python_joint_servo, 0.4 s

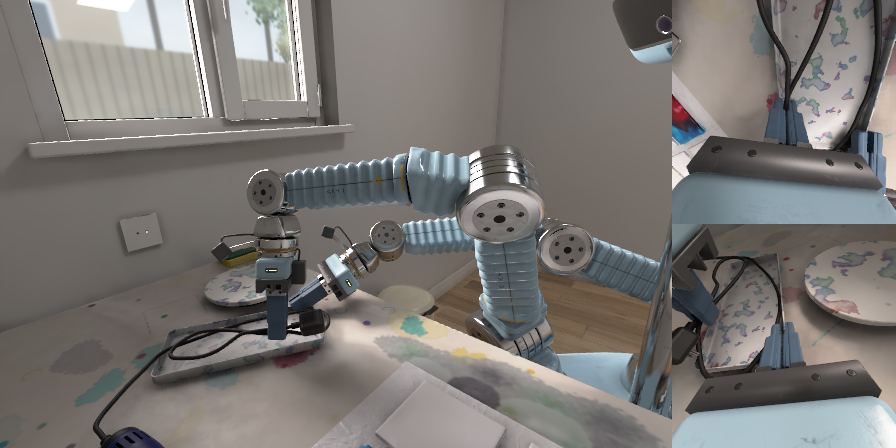R joints -81 77 5 36 33 31 133, 82 612 22, -26 85 -45, 95 30 0, 6. L joints 16 -26 -51 93 -42 86 -157, -36 624 43, -24 6 -97, 97 5 -24, 5. Torso joints 255. Camera -481 493 348, 96 5 -28, 3 -100 -7
right.servo_j([-1.417, 1.351, 0.095, 0.636, 0.576, 0.543, 2.324])
right.gripper.move(0.006)
left.servo_j([0.287, -0.458, -0.892, 1.615, -0.737, 1.507, -2.737])
left.gripper.move(0.005)
torso.move(0.255)

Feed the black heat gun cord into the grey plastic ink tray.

right.servo_j([-1.417, 1.358, 0.094, 0.631, 0.575, 0.546, 2.324])
right.gripper.move(0.007)
left.servo_j([0.222, -0.445, -0.985, 1.580, -0.658, 1.463, -2.715])
